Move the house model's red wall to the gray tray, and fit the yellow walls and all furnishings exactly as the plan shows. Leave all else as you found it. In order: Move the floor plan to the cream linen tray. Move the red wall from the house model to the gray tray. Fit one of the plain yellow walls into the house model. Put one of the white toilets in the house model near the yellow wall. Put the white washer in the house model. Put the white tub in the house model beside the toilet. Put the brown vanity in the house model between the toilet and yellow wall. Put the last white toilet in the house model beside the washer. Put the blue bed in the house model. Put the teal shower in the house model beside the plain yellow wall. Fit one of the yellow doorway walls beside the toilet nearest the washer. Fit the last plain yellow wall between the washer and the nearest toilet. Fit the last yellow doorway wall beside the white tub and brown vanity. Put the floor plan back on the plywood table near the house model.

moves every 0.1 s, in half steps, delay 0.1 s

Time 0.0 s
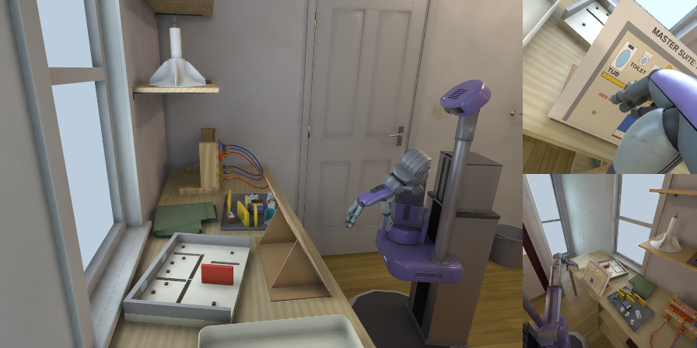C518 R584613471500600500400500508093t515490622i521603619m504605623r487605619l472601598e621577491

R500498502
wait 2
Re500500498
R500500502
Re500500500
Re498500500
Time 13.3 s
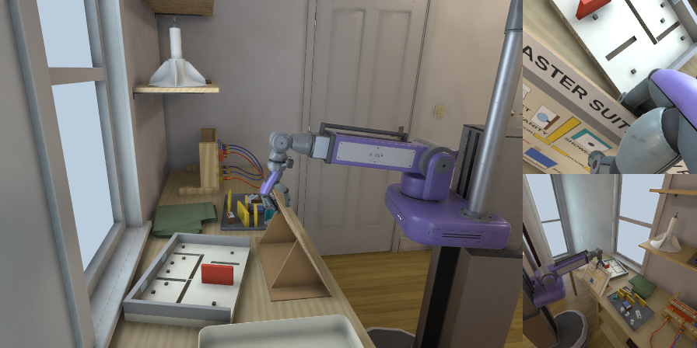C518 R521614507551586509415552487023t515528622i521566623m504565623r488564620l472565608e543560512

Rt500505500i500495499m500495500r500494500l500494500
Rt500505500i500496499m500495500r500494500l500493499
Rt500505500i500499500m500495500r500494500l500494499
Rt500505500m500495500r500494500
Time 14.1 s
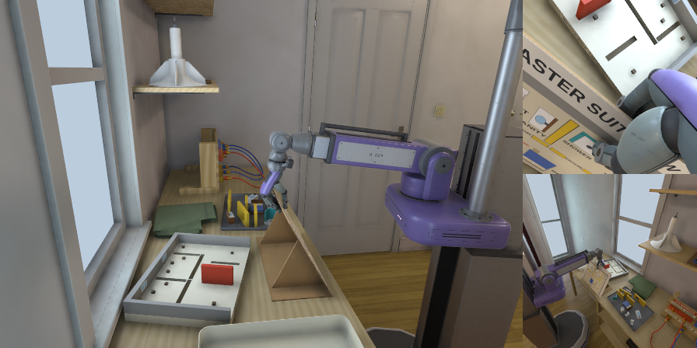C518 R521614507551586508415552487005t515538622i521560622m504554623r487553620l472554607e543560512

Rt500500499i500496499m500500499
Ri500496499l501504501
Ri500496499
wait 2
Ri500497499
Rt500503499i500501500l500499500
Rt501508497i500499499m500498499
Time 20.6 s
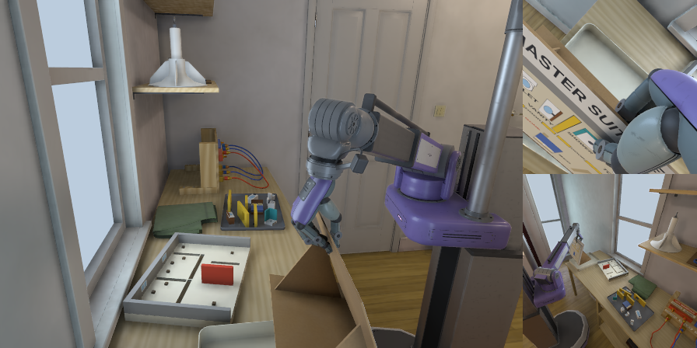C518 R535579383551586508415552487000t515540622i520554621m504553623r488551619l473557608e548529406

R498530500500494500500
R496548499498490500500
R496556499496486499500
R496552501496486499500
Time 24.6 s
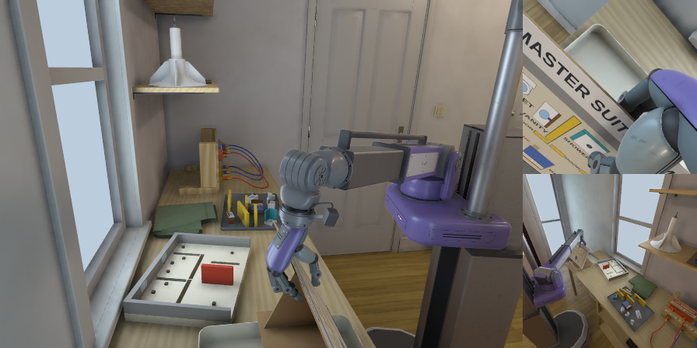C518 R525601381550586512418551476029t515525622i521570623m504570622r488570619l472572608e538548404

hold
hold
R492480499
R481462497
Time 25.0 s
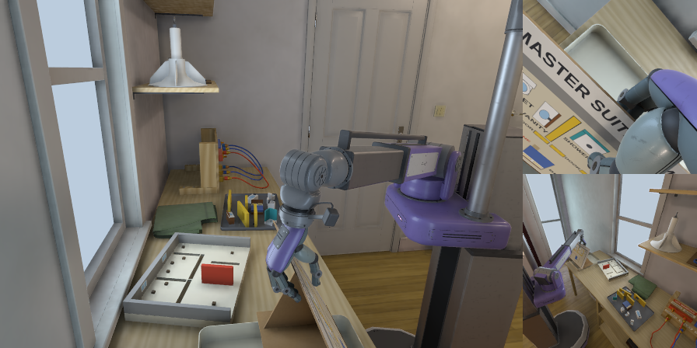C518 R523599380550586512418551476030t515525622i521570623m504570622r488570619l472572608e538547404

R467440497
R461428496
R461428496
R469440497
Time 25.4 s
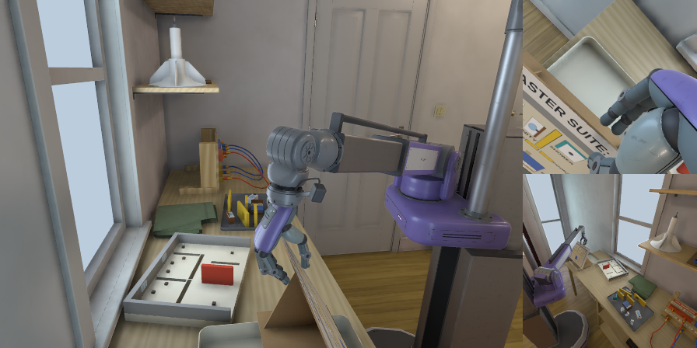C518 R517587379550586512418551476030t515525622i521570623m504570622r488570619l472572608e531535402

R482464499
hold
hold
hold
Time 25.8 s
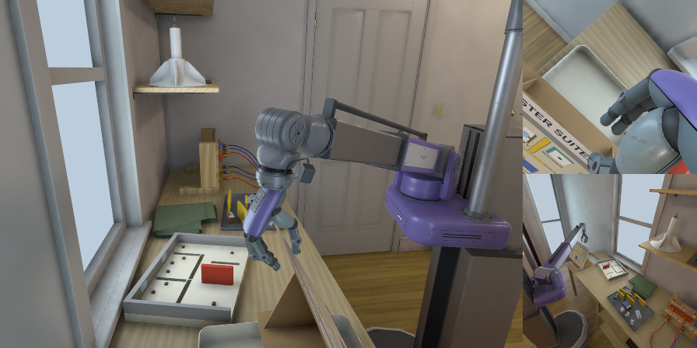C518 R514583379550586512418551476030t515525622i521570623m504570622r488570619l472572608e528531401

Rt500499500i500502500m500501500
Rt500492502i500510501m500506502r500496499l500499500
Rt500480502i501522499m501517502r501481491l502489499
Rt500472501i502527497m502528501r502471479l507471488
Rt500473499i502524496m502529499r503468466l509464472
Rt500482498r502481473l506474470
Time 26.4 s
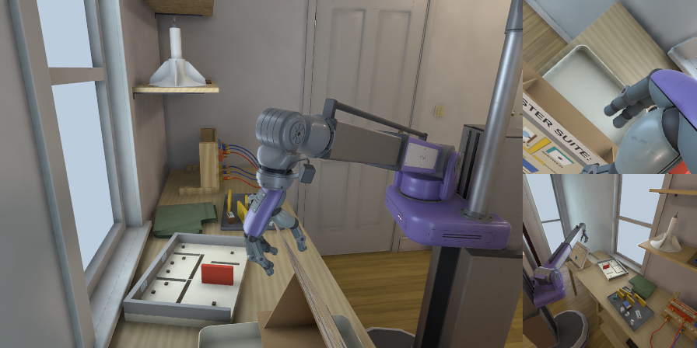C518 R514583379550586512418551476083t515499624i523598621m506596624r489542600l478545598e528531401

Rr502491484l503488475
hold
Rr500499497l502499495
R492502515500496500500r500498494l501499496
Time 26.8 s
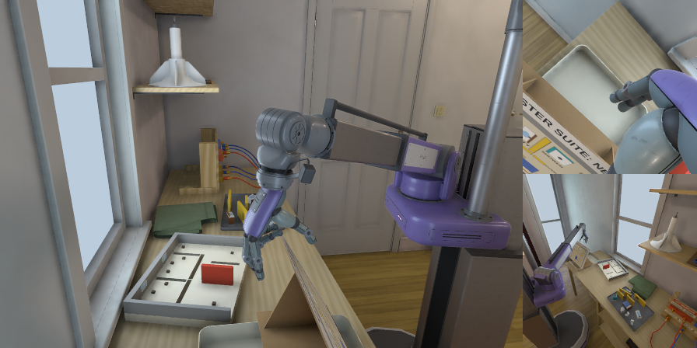C518 R514583379550586512418551476093t515490622i523604619m506605623r491533584l481533574e528531401

R476508538500490500500
R457518562500482500500r500499497
R445526576500474500500r500500498
R440534579500470500500
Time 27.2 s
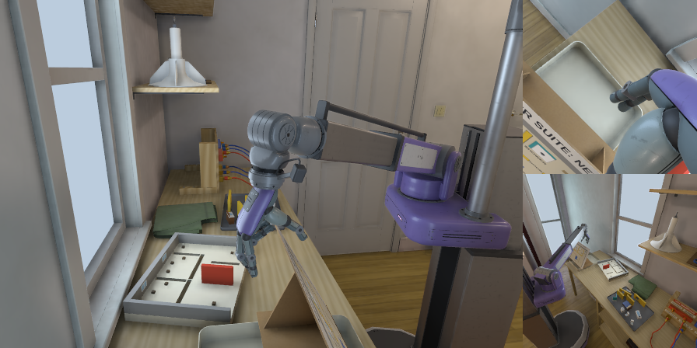C518 R506587390549586518421552467093t515490622i523604619m506605623r491531579l482532570e521535410

R440542579500468500500
R448550579500466500500
R465556583500464502500
R484560586500466502500
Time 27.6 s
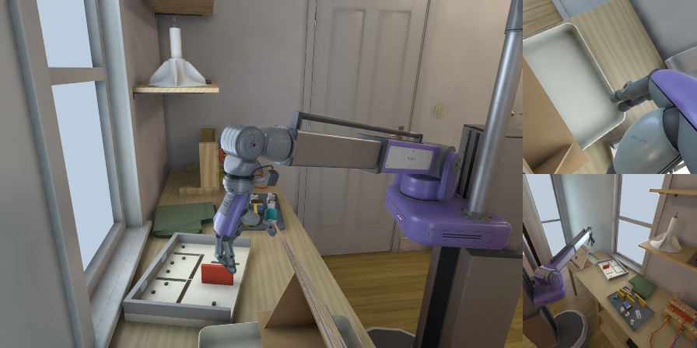C518 R496595404544585527430552451093t515490622i523604619m506605623r491532578l482532570e511544424

R499558583500470500500
R510552573500476500500
R512542561500482500500
R511528541500488500500
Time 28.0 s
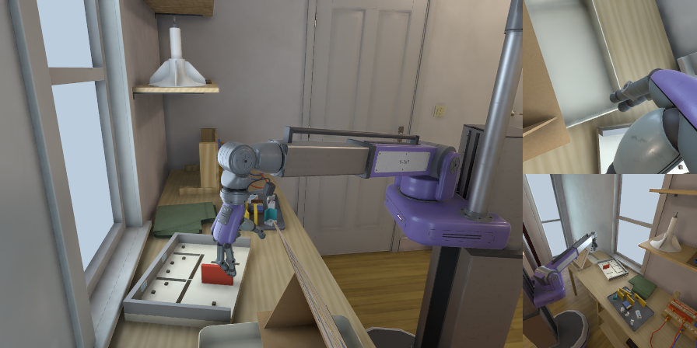C518 R495608420538586535441551438093t515490622i523604619m506605623r491532578l481532570e512554437

R505510519
hold
hold
B501500500
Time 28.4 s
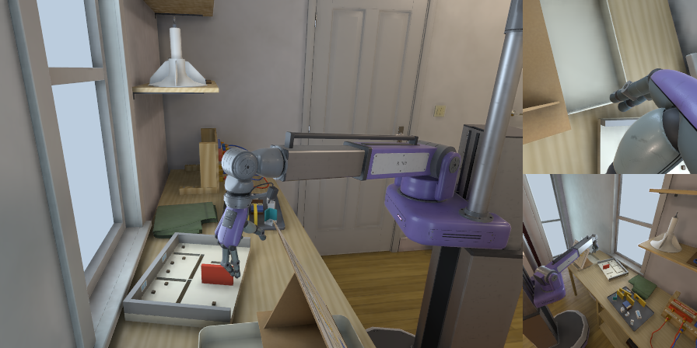C518 R496610424536586537444552436093t515490622i523604619m506605623r491532578l481532570e512555439

B508505500
B521512500
B533519501
R494504501500500500500 B541524501
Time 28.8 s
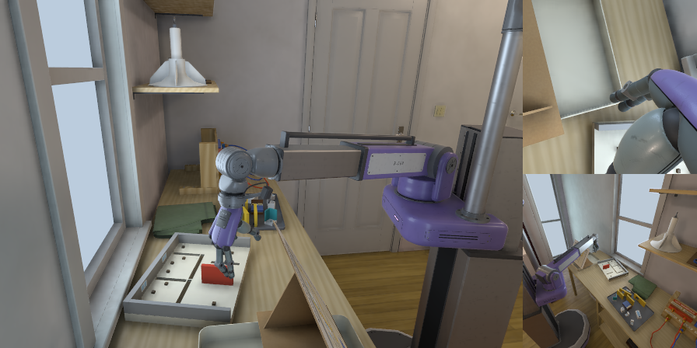C518 R488610420536586537443551436093t515490622i523604619m506605623r491532578l481532570e504555435

B543525500
R500498502 B537521500
B526515500
B512507500
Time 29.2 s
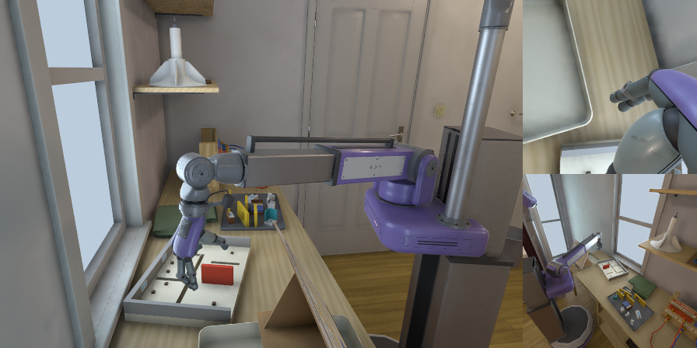C518 R470611412536586537444552436093t515490622i523604619m506605623r491532578l481532570e488555427

hold
hold
hold
hold
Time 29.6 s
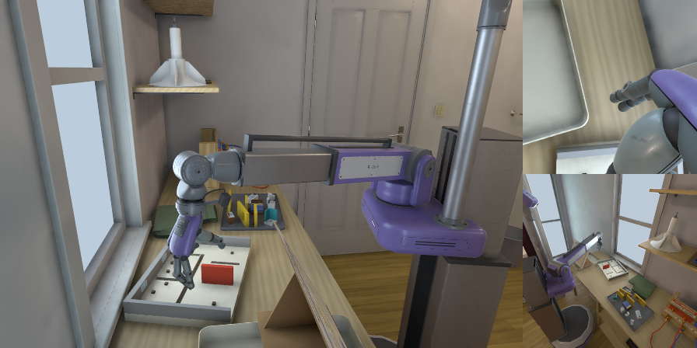C518 R471610412536586537443551436093t515490622i523604619m506605623r491532578l481532570e487555427

hold
hold
hold
R503504532495492505500t500503500i500497501m500497500
R502510564489484510500t500507500i500494502m500494500
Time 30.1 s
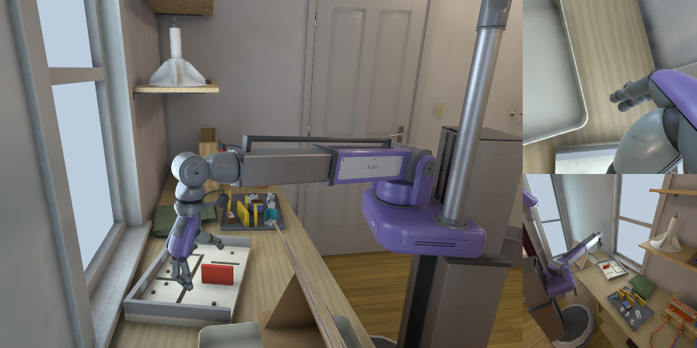C518 R470611413534587537444550434093t515491622i523603619m506604623r491532578l481532570e488556429

R504516588486478512500t500510500i500491503m500491500
R503522597482474513500t500511500i500490503m500489500
R503528595480472513500t500511500i500490502m500489500
R502530591478470514500t500511500i500489502m500489500
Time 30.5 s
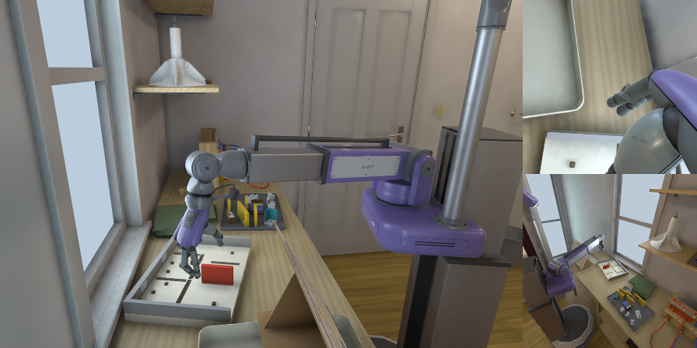C518 R470615429522592531452538421078t515501622i523594622m506594623r491532578l481532570e493561451

R503532585478470514500t500510500i500489501m500489500
R503536583478472512500t500508500i500489500m500489500
R503544583477472510500t500506500i500491500m500489500
R503546583477472510500t500505500i500493500m500489500
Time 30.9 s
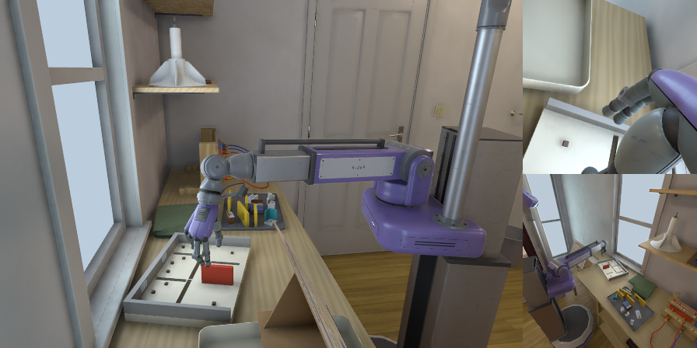C518 R470622446508598519467521408053t515513622i523580623m506581623r491532578l481532570e496570474

R501550581477472508500t500505500i500492500m500494500
R501552579479474505500t500507500m500494500
R501548569483478505500t500508500i500495500
R501536557488484504500t500504500m500499500
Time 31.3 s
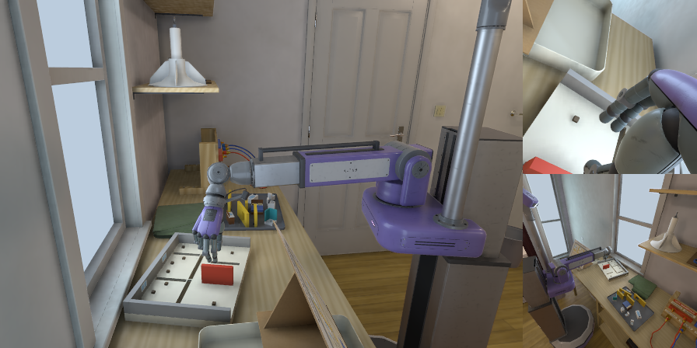C518 R470633462501600504485504401037t515519622i523572623m506571623r491532578l481532570e495582493

R501520532494492501500t500502499i500496500m500496499r500499499l501500500
R502506512t500501500i500499500m500499500l501500501
Rt500502499
Rt500503500
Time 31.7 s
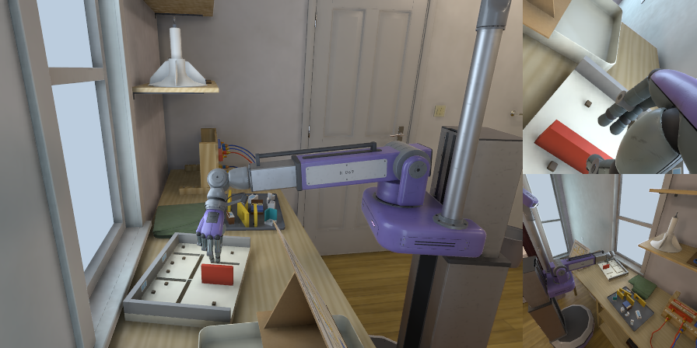C518 R470637467500600499490499401031t515523622i523568623m506568623r491531578l482532570e494585497

hold
R502512502500498500500
R503538504
R501552504
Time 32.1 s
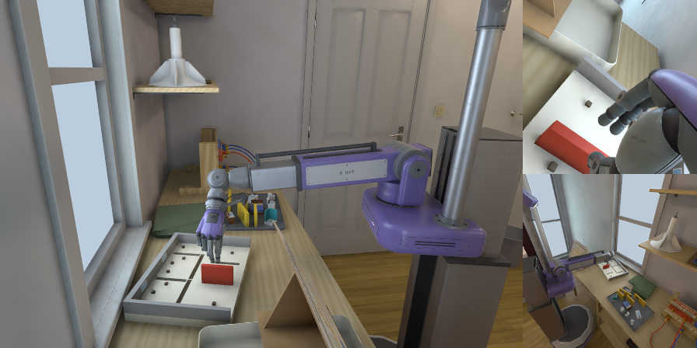C518 R470641467500600500491500400029t515526622i523569623m506569623r491531578l482532570e494587497

R503550504
R503532504
R503514504
hold
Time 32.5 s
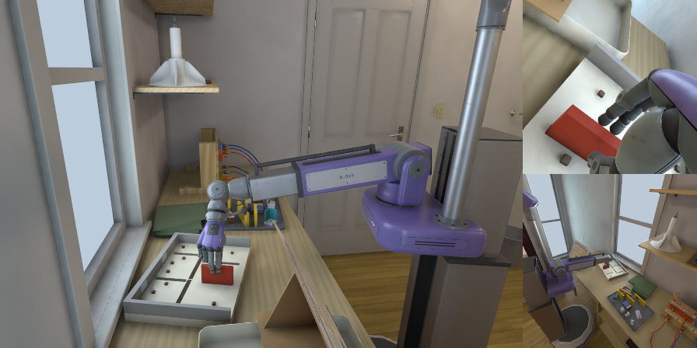C518 R470648467500600500491500400029t515526622i523569623m506569623r491531578l482532570e494594498

hold
Rt500502500i500496500m500497500
Rt500505500i500493499m500494499
Ri500492499m500494500
Rt500504500i500493499m500495500
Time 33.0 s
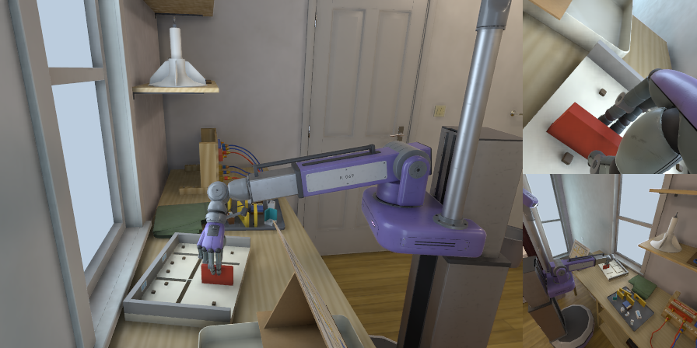C518 R470648467500600500491500400021t515529622i523564623m506565623r491531578l482532570e494594498

Rt500504500i500497500m500495500
Rt500504500i500498500m500495500
Rt500504500i500497499m500495500
Rt500505500i500496499m500495500
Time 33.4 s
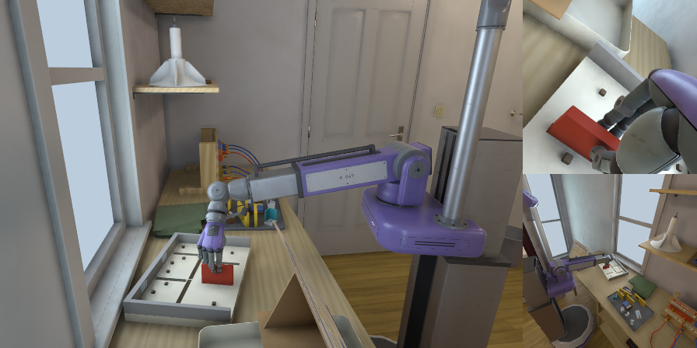C518 R470648467500600500491500400011t515533622i523559622m506559623r491531578l482532570e494594498

Rt499500500m501500500
Rt500504499i500502501m500498499r500500499
Rt501509496i499501500m500496497r500499496l501500497
Rl502499496
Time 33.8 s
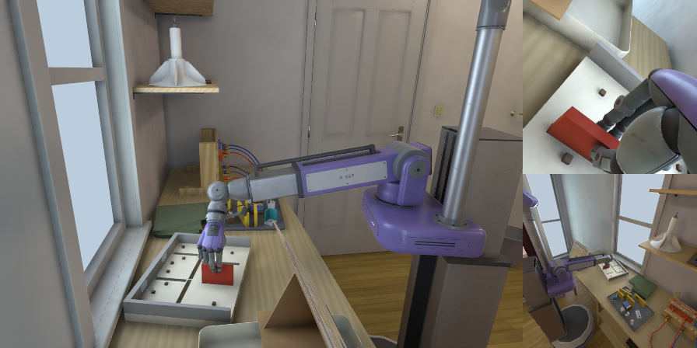C518 R470648467500600500491500400010t515534622i524560622m506558623r491531578l482532570e494594498

Ri500497499m500494498r500499496
Rt500507498r500499496l501499496
Rr500499496l501499496
Rr500499496
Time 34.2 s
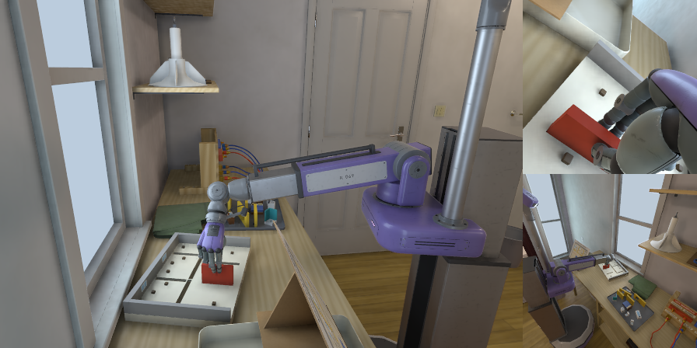C518 R470648467500600500491500400009t515534622i524559622m507558623r491530574l483531565e494594498

Ri499498500r500499496l501500497
Rr500499496
R502490502
R502478502r500500496l501501498
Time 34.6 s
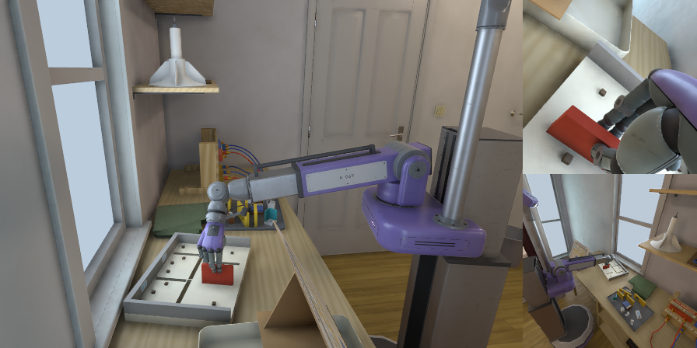C518 R470648467500600500491500400009t515534622i523559622m507558623r492529570l483530561e494593498

R502460502
R500442502
R500432500
R502436502t501508498r500500497
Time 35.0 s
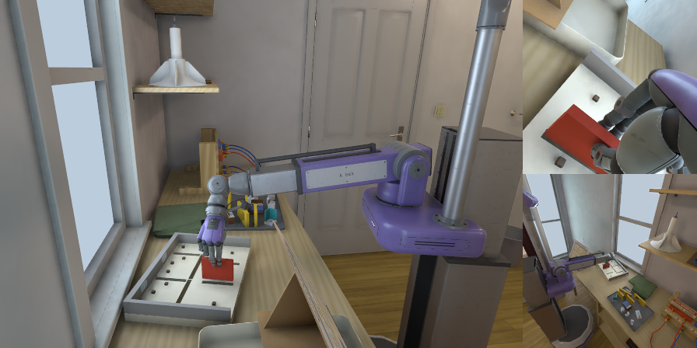C518 R470639467500600500491500400009t515534622i523559622m507558623r492529568l484531559e494585498

R502454502
R502478502
hold
hold
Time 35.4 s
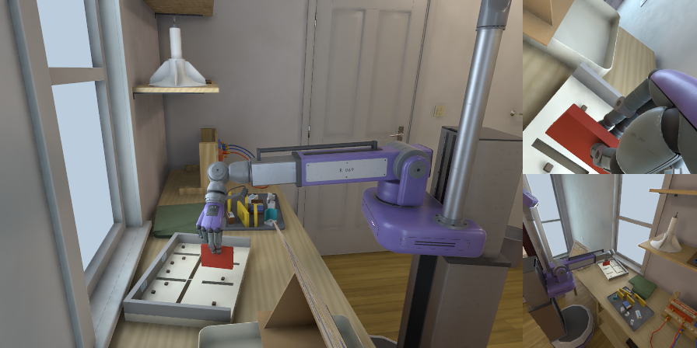C518 R470632467500600500491500400009t516534622i523559622m507558623r492529567l484531558e494580498

hold
hold
R501494532500504500500
R502492564502510500500
R503490593502514500500
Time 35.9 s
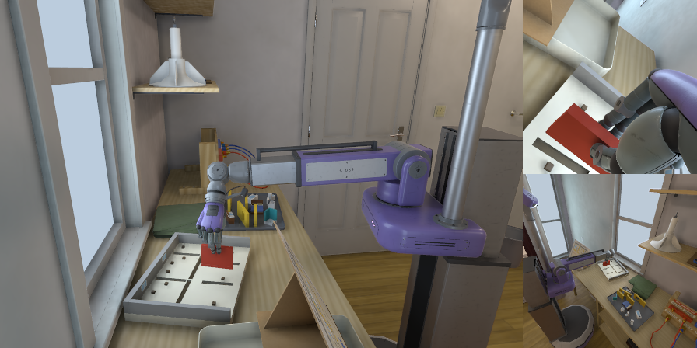C518 R470631471500600500489500401009t516534622i523559622m507558623r492529567l484531558e495579502

R505488605500518500500
R504488611500520500500
R504488611502520500500
R502488611502522500500
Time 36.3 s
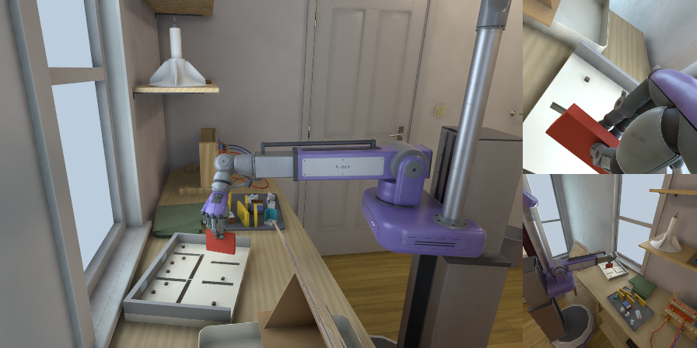C518 R470630492500600500476500403009t516534622i523559622m507558623r492529567l484531558e499578520

R502488611502524500500
R504490611502524500500
R504490611502524500500
R504490611502524500500
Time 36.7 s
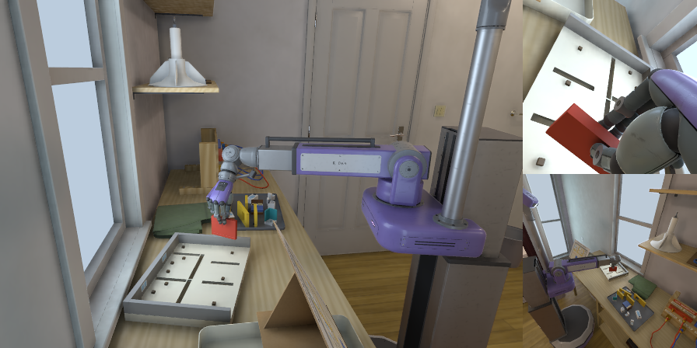C518 R471628515501600500460501408009t516534622i523559622m507558623r492529567l484531558e503576538

R502492613502526500500
R502494611502526500500
R502494611502526500500t499508497i500499500m499494497l500500501
R503494609502526500500
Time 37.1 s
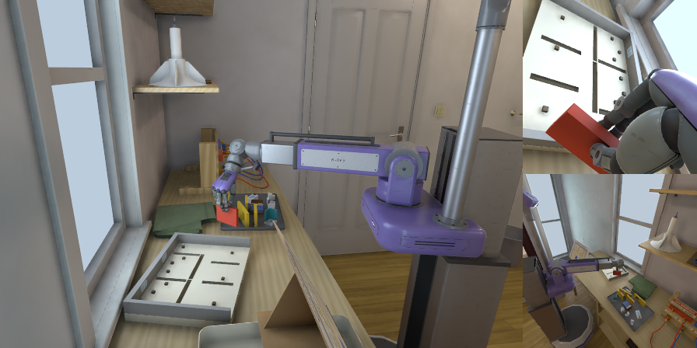C518 R471626538501600501444501417009t516534622i523559622m507558623r492529567l484531558e506575556

R504496611502526500500
R503496609502526500500
R502496611502528500500
R501498609502528500500
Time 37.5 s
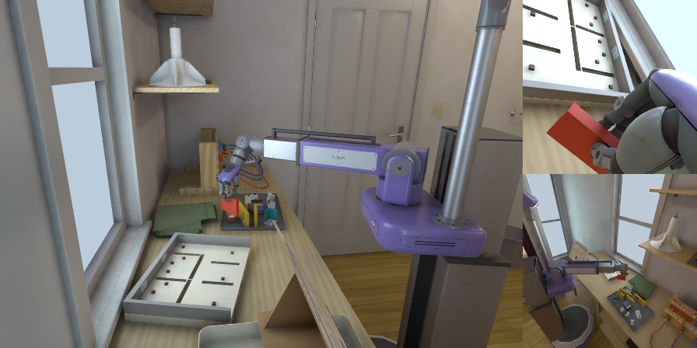C518 R471626564502600501428502431009t516535622i523559622m506557623r492529566l483531559e510574573

R504500611502526500500
R504500611502526500500
R501500609502526500500
R501500607502526500500
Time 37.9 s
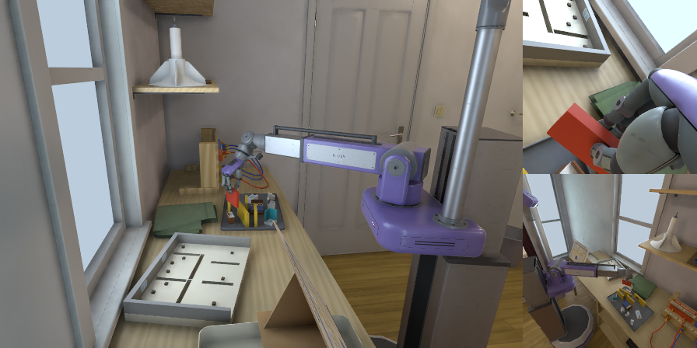C518 R472626584502600501417502444009t516535622i523559622m506557623r492529566l483531559e512575590

R503502607502526500500
R503504609502524500500
R503504609502524500500
R502504611502524500500
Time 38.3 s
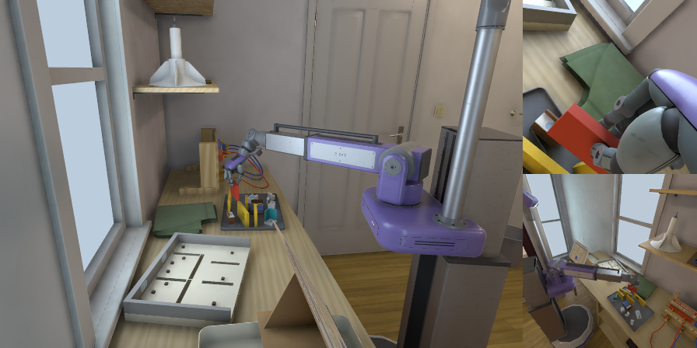C518 R472627607503600500409503460009t516535622i523559622m506557623r492529566l483531559e513575606

R501504609500524500500
R503506609500522500500
R503506609502520500500
R502506603502518500500
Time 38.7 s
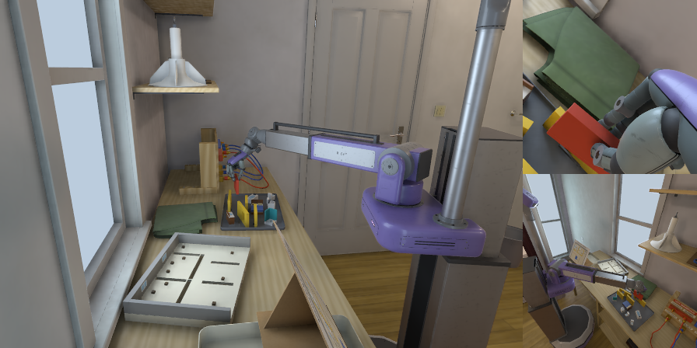C518 R472628630503600499403503475009t516535622i523559622m506557623r492529566l483531559e514577624

R501504597502518500500
R503504581502514500500
R502502561502510500500
R503500534502506500500
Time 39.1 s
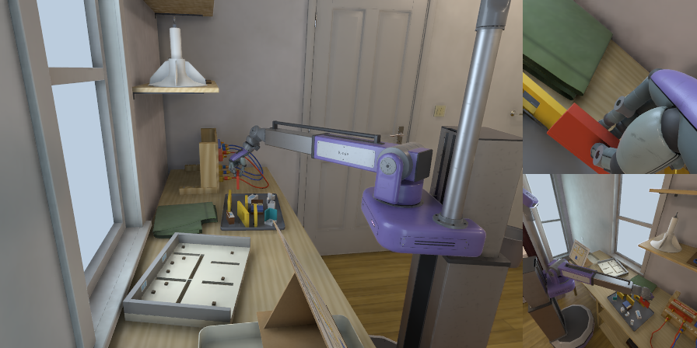C518 R472630649504600499401504486009t516535622i523559622m506557623r492529566l483531559e513578638

hold
hold
Rt498507498m500495498r500501498
R500498498
